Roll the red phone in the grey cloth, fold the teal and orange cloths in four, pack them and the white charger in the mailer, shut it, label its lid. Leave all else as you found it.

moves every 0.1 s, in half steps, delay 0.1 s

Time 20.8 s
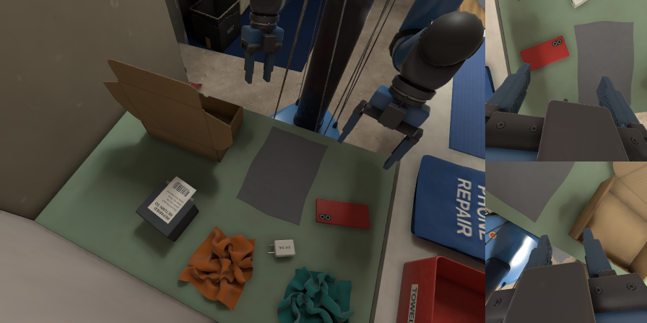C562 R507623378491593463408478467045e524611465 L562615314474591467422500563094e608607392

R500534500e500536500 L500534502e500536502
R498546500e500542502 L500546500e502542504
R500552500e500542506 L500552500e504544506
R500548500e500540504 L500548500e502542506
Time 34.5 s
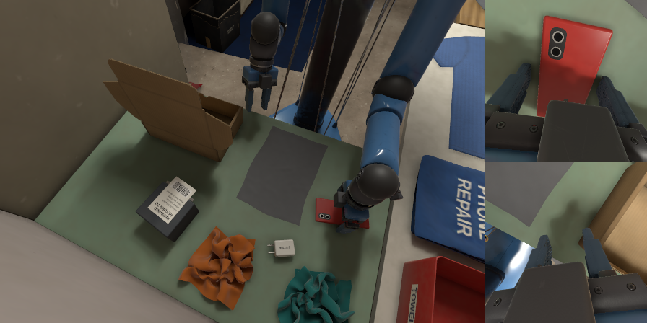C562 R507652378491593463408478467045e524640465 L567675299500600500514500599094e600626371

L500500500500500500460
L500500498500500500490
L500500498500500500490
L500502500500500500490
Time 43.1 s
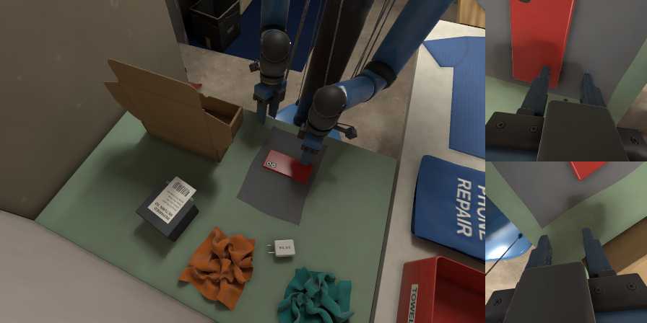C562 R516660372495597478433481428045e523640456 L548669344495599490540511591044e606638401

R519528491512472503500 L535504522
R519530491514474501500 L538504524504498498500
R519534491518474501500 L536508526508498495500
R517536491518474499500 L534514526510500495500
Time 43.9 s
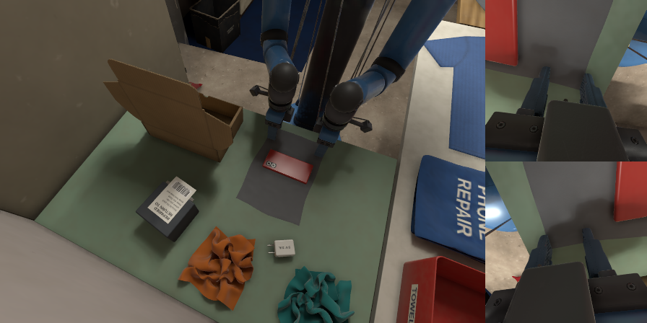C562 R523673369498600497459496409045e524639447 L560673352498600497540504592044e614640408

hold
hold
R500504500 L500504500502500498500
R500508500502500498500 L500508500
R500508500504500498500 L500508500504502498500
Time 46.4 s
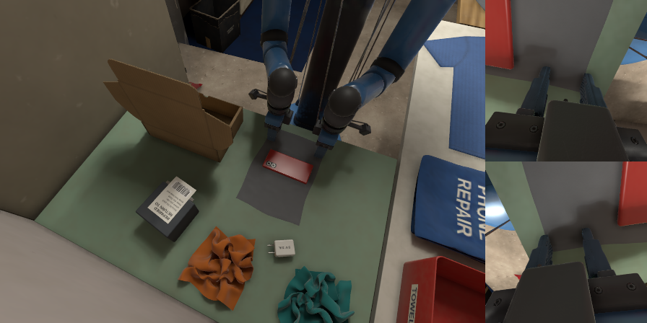C562 R523675369500600500460500408044e523639446 L560675352500600500541500591044e613640407

L498504496
R498504496500500500490 L498504494
R498504496500500500490 L500506494500498500490
R498504496500500500490 L500506496500498500490
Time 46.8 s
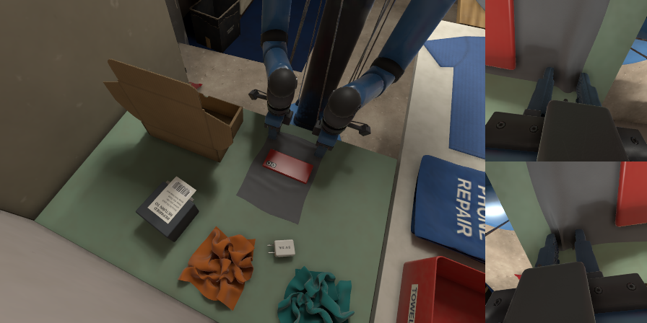C562 R523675369500600500460500408024e523639445 L560675352500600500540500592034e612640407

R498504496500500500490 L498506496500500500490
R498504498500500500492 L498506494
R498504498502500500493
R498506498 L500506496502500500490
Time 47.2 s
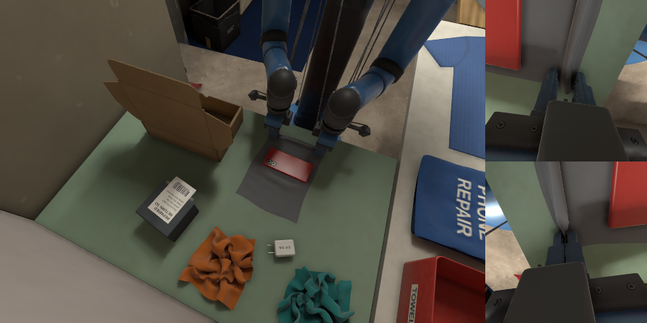C562 R522675368500600500460500408005e523639445 L560675351500600500540500592024e612640406

R498506498500502500495 L500504496502500500490
L500506496500500500490
L500506498500500500490
L500504500500498500493
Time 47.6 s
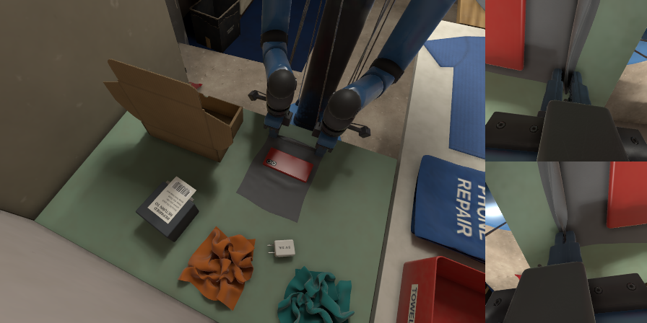C562 R522675368500600500459500409002e523639445 L559675350500600500540500591012e612640406

L500506500500498500494
hold
hold
R498500498498498502500 L500498498498502500500
R498492494494498502500 L498490494496502502500
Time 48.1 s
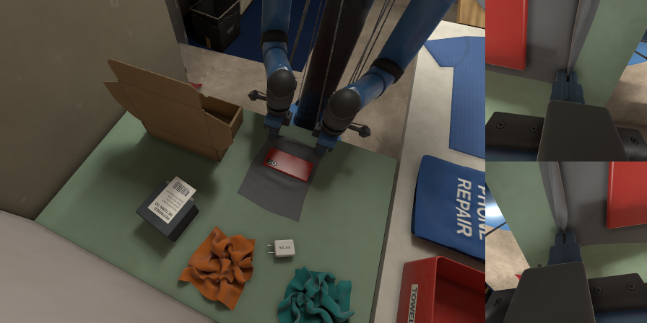C562 R522675368500600500459500409002e523639445 L559675350500600500540500592002e612640406

R495482492492500505500 L493482488492500503495
R495474490490500505500 L493474484490500505500
R493472486490500505500 L493472482488500505500
R493472482490500505500 L491472481490500505500
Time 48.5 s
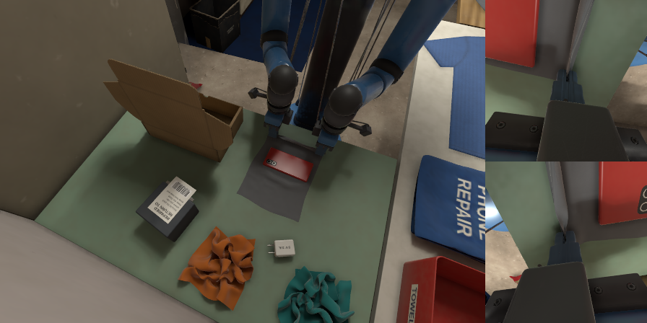C562 R521670366497600493460493409002e523639445 L558670348497600494540507591002e611640406

R491476479492500505500 L489476479492500503500
R488480475494500502500 L488480477494500502500
R488484473496500502500 L488486475
R488488473 L488488473498500500500
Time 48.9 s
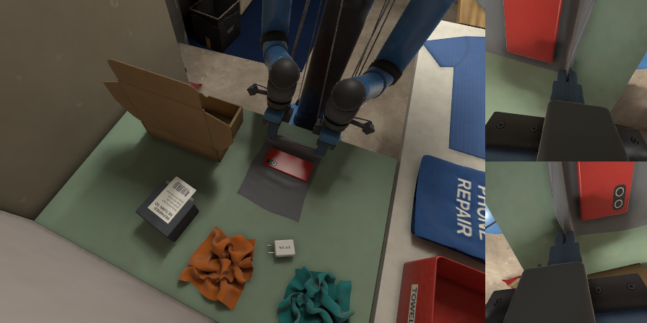C562 R519665361495599488460487409002e523638441 L556665343495599488540513591002e609639402

R488492473500500500500 L488492473500500500500
R488498473502500498500 L490498475502500498500
R488504475506500498500 L488504473504500498500
R488508475508500497500 L488508473508500497500
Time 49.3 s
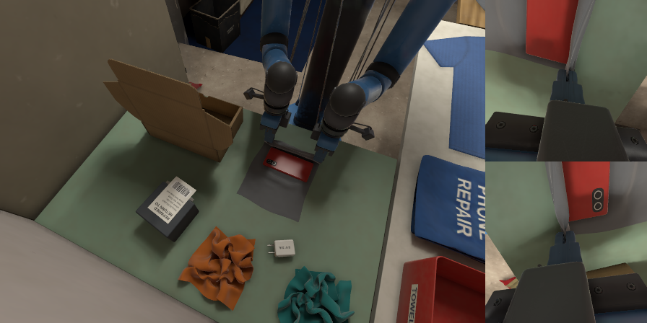C562 R516664355495599489460488409002e522636434 L553664337496599489540511591002e604637397

R490512475508500495500 L488512477508500497500
R491514479508500495500 L491514479508500497500
R491518483508500497500 L493518480508500495500
R493520484508500497500 L493520484508500495500
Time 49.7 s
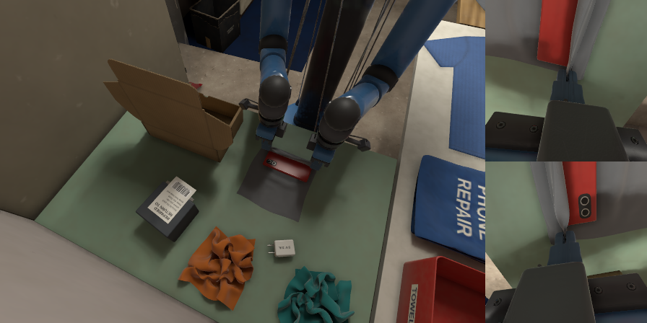C562 R514667350498600496460495408002e521633427 L551667332498600496540504591002e600635391

R495518488506500498500 L493518488506500498500
R495512492504500498500 L497512492504500498500
R498506496 L500506496
L500502500
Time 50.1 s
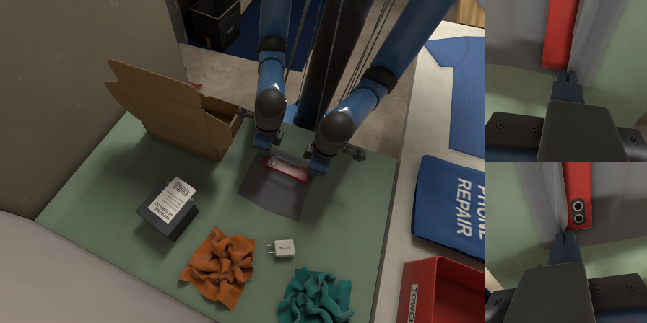C562 R513671348500600500460500408002e520632425 L550671329500600500541500591002e599634389

hold
hold
R500500498500500500540 L500500498502500500540
R498500494500500500540 L498500494502500500540
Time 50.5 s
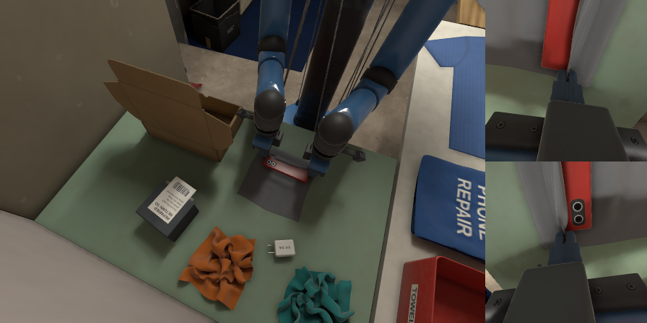C562 R513671347500600500460500408002e520632424 L550671329501600500541500591002e598634388

R495500490500500500540 L495498490500500500540
R495500488500500500540 L495498490498500502540
R495500488500500500540 L495500488500500502540
R495498490500500500528 L495500488500500500530
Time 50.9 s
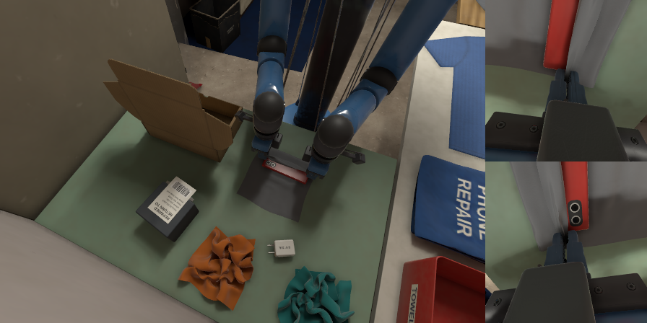C562 R512671345500600500460500408023e520631422 L549671327500600500541500591021e597633387

R495498488 L495498488
R495500488 L495498490
R495500492 L495498492
R498500494 L496500494
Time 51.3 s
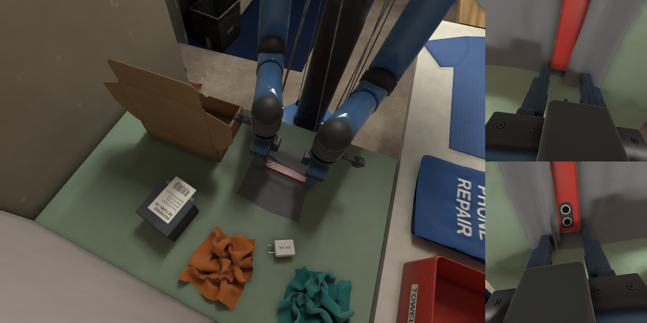C562 R511671343500600500460500408044e519630420 L548671325500600501541499591044e596632385

hold
R500498500
hold
hold
hold
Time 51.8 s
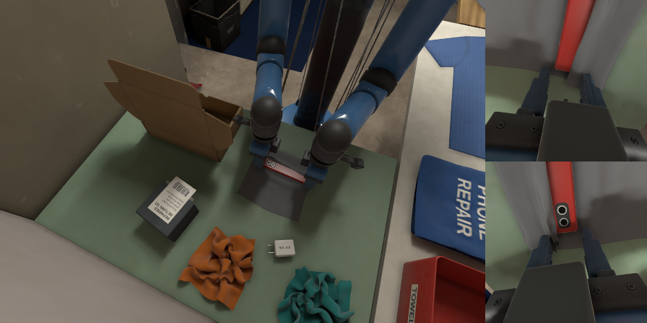C562 R511671342500600500460500408044e519630420 L548671324500600500541500591044e596632384

R500500496 L498500498
R497502492 L496500494
R495502488498502500500 L493502488
R493502486 L493502486498498502500
R493502484 L493500484
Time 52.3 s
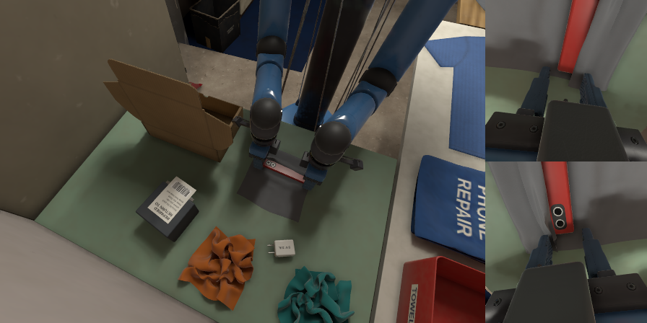C562 R510671340500600500459500409044e519629418 L546671322500600500540500591044e595631383

R493500482 L491500483500500500500
R491498481 L491500481
R491498479 L491500481
R490500477 L491498479
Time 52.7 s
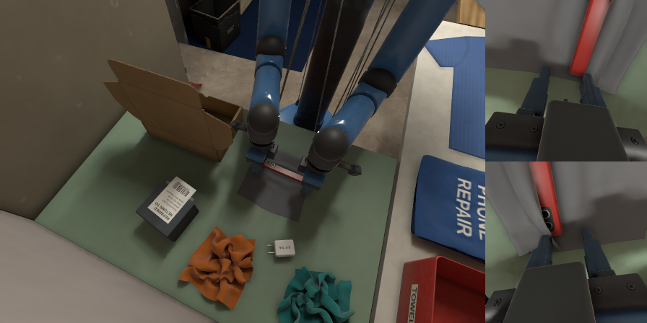C562 R509671337500600500459500409044e518627415 L545672319500600500540500592044e593629381

R488500477 L488498477
R486500477 L488500475
R486498473 L486498473
R482494471 L484494467
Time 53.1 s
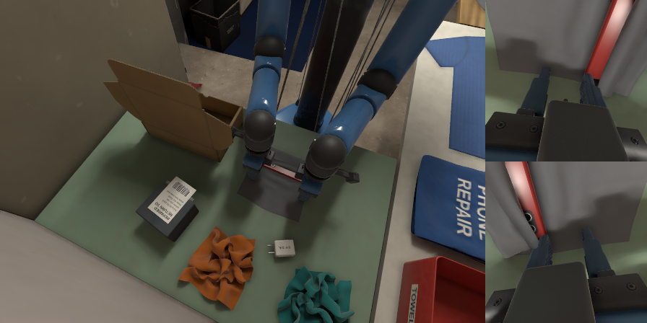C562 R506672331500600500459500409044e516623409 L542672313500600500540500592044e590625375

R478490469 L482490463
R476490467 L479492461
R476494467 L477494461
R476502469 L480500463
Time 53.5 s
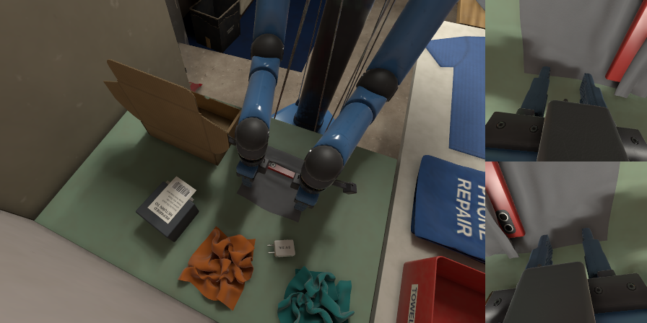C562 R501670324500600500459500409044e513617402 L538670305500600500540500592044e585619367

R478508471 L482506467
R484508477 L486510475
R491506485 L489508485
R496504494 L495502492
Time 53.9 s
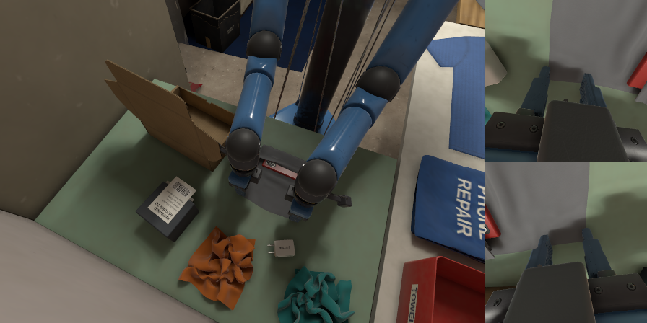C562 R497672318500600500459500409044e511611397 L534672298500600501540500592044e581613362

hold
hold
R500498500 L500500502
R500500500500500498477 L500500500500500500477
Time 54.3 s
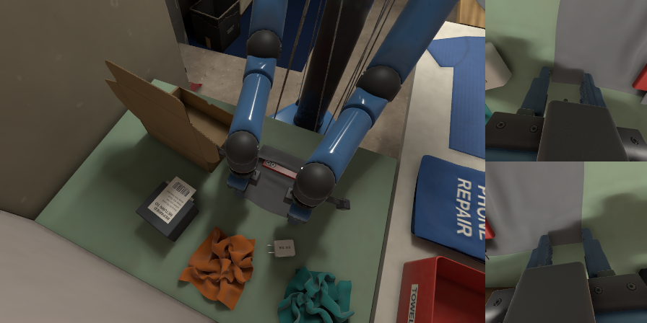C562 R496672318500600500459499409044e511611396 L534672298500600500540500592044e581613362

R500500498500504498500 L498500498
R500500494500508500500 L498500496
R499500492500514500500 L496500496
R501500492500518500500 L496502496
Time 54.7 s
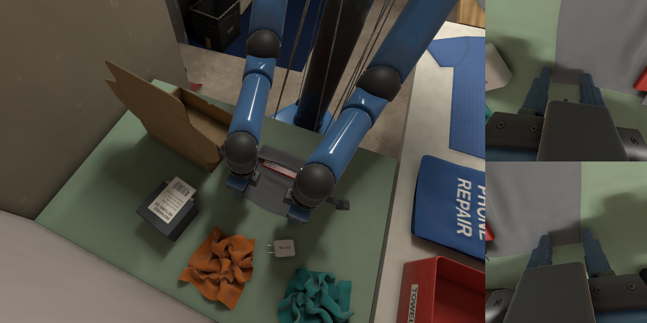C562 R496672317500600500455500410031e511609395 L533672297500600500540500592028e581612361

R499500492500518500500 L498502496
R500502494502516500500 L498504496
R500502498502514500500 L500504498
R500504500500508500500 L500504500
